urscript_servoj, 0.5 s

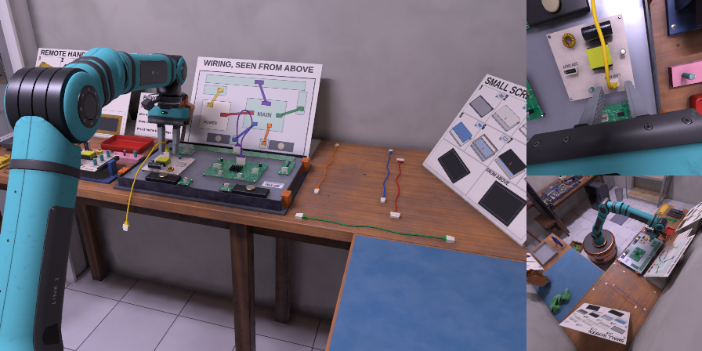R joints -18 28 73 2 91 10, 838 264 858, -22 -3 -97, -14 99 0, 33. Base. Camera -105 -508 1347, 81 40 -44, 44 -90 -1
servoj([-0.3171, 0.4892, 1.2760, 0.0361, 1.5925, 0.1693])
rq_move(179)
set_base([0.000, 0.000, 0.0000])

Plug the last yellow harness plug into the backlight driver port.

servoj([-0.3205, 0.4465, 1.3096, 0.0313, 1.5473, 0.1724])
set_base([0.000, 0.000, 0.0004])
